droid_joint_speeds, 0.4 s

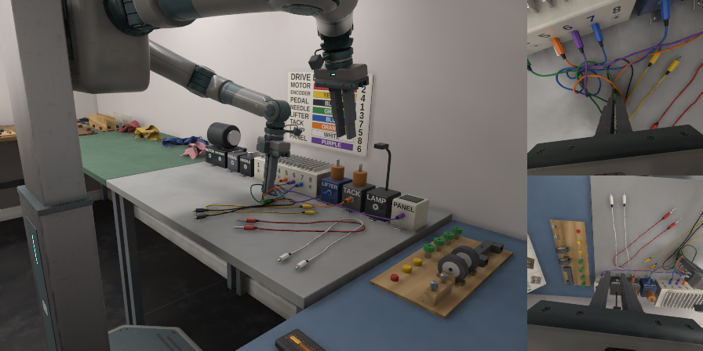R joints 100 91 -108 128 -104 74 -136, 449 -500 294, 24 -1 -97, 8 100 1, 23. L joints 63 -8 -97 70 -108 80 73, 490 -168 56, -12 2 -99, -14 -99 0, 5. Torso joints 875. Base. Camera -339 -1077 460, 64 72 -28, 75 -66 0

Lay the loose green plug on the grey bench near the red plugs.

[0.00, 0.00, 0.00, 0.00, 0.00, 0.00, 0.00, 0.82, -0.05, -0.02, -0.04, -0.08, -0.05, -0.07, -0.03, 0.86, 0.000, 0.000, 0.000, 0.000]
